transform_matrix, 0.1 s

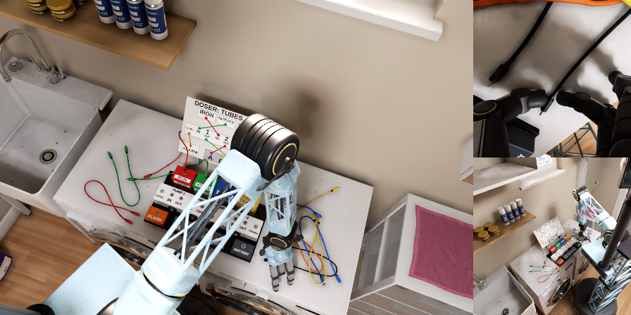R 541 -116 8, -7 -8 -99, -50 -86 11, 12, tips 0 -19 157, 30 95 176, 0 16 159, -30 99 175. Base. Camera 169 -161 1401, 39 28 -88, 64 -76 5
matrix: 0.865 -0.497 -0.072 0.541 -0.502 -0.861 -0.080 -0.116 -0.023 0.106 -0.994 0.008; gripper: 0.012; thumb: 0.000 -0.019 0.157; index: 0.030 0.095 0.176; middle: 0.000 0.016 0.159; ring: -0.030 0.099 0.175
base: 0.000 0.000 0.000

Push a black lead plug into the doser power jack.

matrix: 0.864 -0.498 -0.071 0.541 -0.503 -0.861 -0.072 -0.116 -0.025 0.098 -0.995 0.007; gripper: 0.014; thumb: 0.000 -0.020 0.157; index: 0.030 0.094 0.176; middle: 0.000 0.017 0.159; ring: -0.030 0.098 0.175
